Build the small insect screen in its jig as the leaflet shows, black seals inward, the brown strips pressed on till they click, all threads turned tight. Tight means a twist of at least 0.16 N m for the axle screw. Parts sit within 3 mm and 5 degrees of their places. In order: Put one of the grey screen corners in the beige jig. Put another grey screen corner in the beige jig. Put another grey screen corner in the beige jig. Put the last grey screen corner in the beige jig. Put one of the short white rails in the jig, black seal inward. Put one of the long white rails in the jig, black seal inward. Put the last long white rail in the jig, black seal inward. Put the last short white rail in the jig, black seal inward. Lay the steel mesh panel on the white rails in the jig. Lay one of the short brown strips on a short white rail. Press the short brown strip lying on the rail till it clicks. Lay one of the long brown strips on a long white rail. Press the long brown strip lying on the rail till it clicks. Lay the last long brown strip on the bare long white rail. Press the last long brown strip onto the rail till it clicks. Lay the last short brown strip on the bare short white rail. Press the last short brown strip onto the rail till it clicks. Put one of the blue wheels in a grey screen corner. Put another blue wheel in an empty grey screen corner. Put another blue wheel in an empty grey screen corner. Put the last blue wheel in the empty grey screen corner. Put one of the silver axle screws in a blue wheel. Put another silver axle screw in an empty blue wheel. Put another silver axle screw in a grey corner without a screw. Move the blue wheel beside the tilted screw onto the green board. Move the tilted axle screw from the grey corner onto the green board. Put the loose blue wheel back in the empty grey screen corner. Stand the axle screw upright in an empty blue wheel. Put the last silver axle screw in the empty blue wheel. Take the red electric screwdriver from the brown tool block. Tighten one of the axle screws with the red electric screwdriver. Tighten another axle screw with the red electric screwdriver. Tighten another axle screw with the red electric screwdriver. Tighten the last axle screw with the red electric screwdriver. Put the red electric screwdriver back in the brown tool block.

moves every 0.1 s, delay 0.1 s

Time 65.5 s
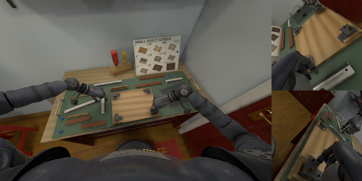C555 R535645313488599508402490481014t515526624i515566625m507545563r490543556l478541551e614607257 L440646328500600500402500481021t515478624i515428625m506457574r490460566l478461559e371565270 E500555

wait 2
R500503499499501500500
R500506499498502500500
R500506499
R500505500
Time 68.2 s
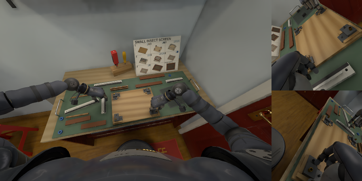C555 R535649312500600498401499484020t515522624i515571625m507544566r490542558l478541552e611608263 L440646328500600500402500481024t515480624i515426625m506457574r490460566l478461559e371565270 E500555

R500481500m499500506r500499504l501497504 L500516500
R500474500m499500505r500500504l501498503 L500516499e503503505
R500472500m500499503r500500502l501499503 L500512499
R500482500m500500502r500500502 L500508500
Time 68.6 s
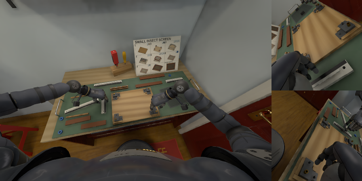C555 R535640312500600499401499484021t515522624i515573626m506543573r490541563l479538557e612605265 L440651328500600500402500481024t515480624i515426625m506457574r490460566l478461559e372567272 E500555

Rr500500502 L500507499
Rl500501501
R500500500r500499501
L500501500
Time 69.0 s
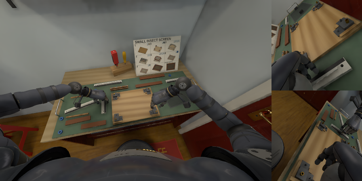C555 R535637312500600498401499484021t515522624i515573626m506543574r490540566l479539559e612605266 L440654328500600500402500481024t515480624i515426625m506457574r490460566l478461559e372568272 E500555

hold
Lt500496500i499504500
Lt500495500
Li500505500
Lt500496500i500506500
Lt500496500
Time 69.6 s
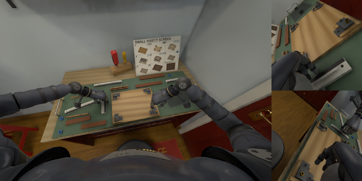C555 R535637312500600498401499484021t515522624i515573626m506543574r490540566l479539559e612605266 L440654328500600500402500481019t515476624i515428626m506457574r490460566l478461559e372568272 E500555

L499501500i500506500
Lt500499500i500507499
Lt500498500i501506499
Lt501493498i502509497m500500498r500500498l501500498
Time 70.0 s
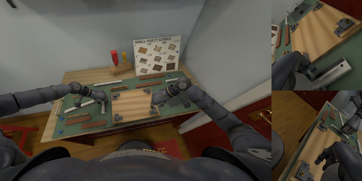C555 R535637312500600498401499484021t515522624i515573626m506543574r490540566l479539559e612605266 L440653328501600500402501481015t515474624i515432626m506457574r490460566l478461559e372568272 E500555

Lt501488497i502512497m500500497r500500497
R502499503500501500500 Lm500500497l501499497
R512498516500506500500 Lm500500497r500500497
R523498532500511499500 L500499500m500500497r500500497l501500498
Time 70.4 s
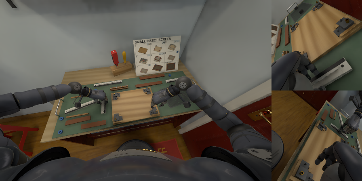C555 R537637315500600498401499487021t515522624i515573626m506543574r490540566l479539559e613604266 L440654328500600500402500481013t515473624i515433625m506457571r490460563l479460556e373568272 E500555

R529497540500514499500 L500493500m500500497l500500498
R531497543501516500500 L501484501m500500497r500500497l500500498
R532496544501516500500 L504474499501500500500
R532496544501516500500 L510469496502500501500m500500497r500499497l500499498
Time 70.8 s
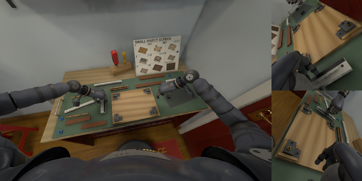C555 R548636331500600499400500507021t515522624i515573626m506543574r490540566l479539559e614602267 L440649327500600500402500481013t515473624i515433625m506457567r490460560l479460554e372566271 E500555

R532496544501516500500 L525473492503500501500
R532497544500516499500 L540482488503500500500
R532497544500516499500 L545493487502500500500m500499498r500499498l500499498e509500518
R532497545501516500500 L542502487502500500500e512503521
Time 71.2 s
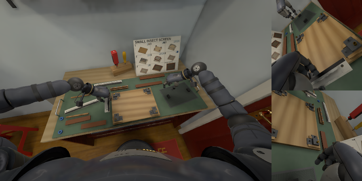C555 R564634353500600498406500534021t515522624i515573626m506543574r490540566l479539559e612598275 L455639323499600505402500481014t515473624i515433625m506457565r490459557l478459552e373563274 E500555

R532497544501516500500 L530512491502500500500
R531496544501515499500 L516519494m500499499r500498499
R531496544501515499500 L506514497
R530496543501516499500
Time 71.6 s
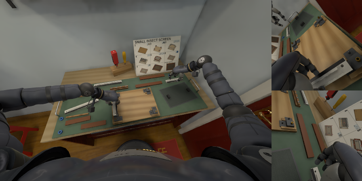C555 R578633373499600499417500556021t515522624i515573626m506543574r490540566l479539559e608594285 L464645320499600506402500481014t515473624i515433625m506455563r490457556l478458551e376567279 E500555

R527497538501514499500 L500500500501500500500
R522498530501511499500
R512499517501506499500
R503499506501502499500
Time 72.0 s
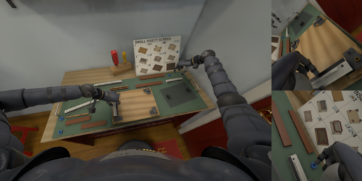C555 R588632386499600499427500569021t515522624i515573626m506543574r490540566l479539559e603588294 L464645320499600507402500481014t515473624i515433625m506455563r490457556l478458551e376567279 E500555

hold
hold
L499501500
L499503500500499501500
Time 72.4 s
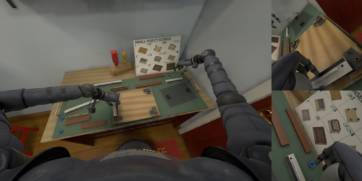C555 R588632386500600500427500569021t515522624i515573626m506543574r490540566l479539559e603588294 L464645320499600507402500481014t515473624i515433625m506455563r490457556l478458551e376567279 E500555

L500504500
L501504500
L501503499
L501502499
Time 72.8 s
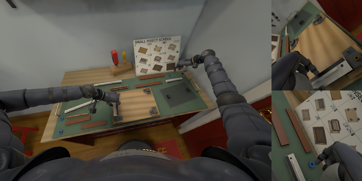C555 R588632386500600500427500569021t515522624i515573626m506543574r490540566l479539559e603588294 L464647320498600507402499480014t515473624i515433625m506455563r490457556l478458551e377568280 E500555

L500501499
L498500499
L499500499t502488497
L501501499
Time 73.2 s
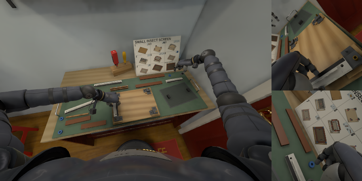C555 R588632386500600500427500569021t515522624i515573626m506543574r490540566l479539559e603588294 L464647320498600507402499480014t515473624i515433625m506455563r490457556l478458551e377568279 E500555

L501503499499500500500
L500504500497500499500
L500502501496500499500
L501501502496500499500
